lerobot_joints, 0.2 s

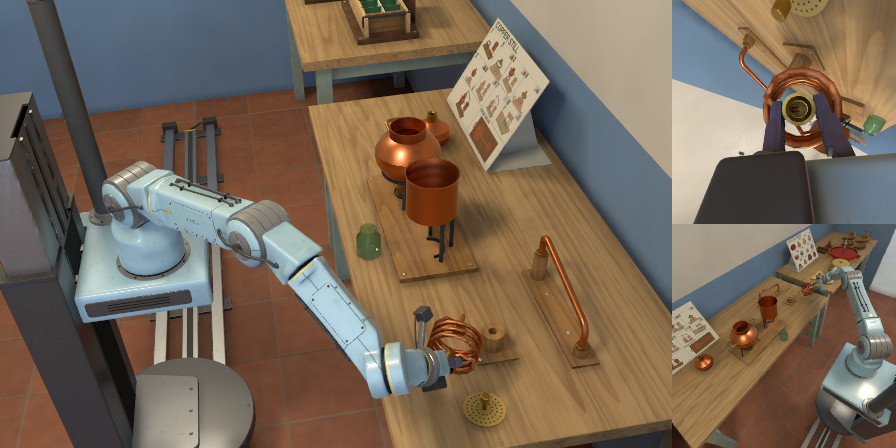R joints 50 72 -5 49 44 82 -5, 631 -466 118, 72 41 -55, -69 38 -62, 29. Torso joints 491. Base. Camera 335 -1336 1176, 9 78 -62, 99 -15 -6
{"j1.pos": 49.9, "j2.pos": 72.0, "j3.pos": -4.7, "j4.pos": 48.8, "j5.pos": 44.4, "j6.pos": 81.8, "j7.pos": -4.9, "grip.pos": 41, "t1.pos": 490.8, "forward.pos": 0.0, "left.pos": 0.0, "turn_left.pos": 0.0}

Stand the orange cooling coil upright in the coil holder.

{"j1.pos": 48.6, "j2.pos": 70.2, "j3.pos": -4.3, "j4.pos": 50.2, "j5.pos": 43.4, "j6.pos": 79.5, "j7.pos": -9.6, "grip.pos": 28, "t1.pos": 490.9, "forward.pos": 0.0, "left.pos": 0.0, "turn_left.pos": 0.0}
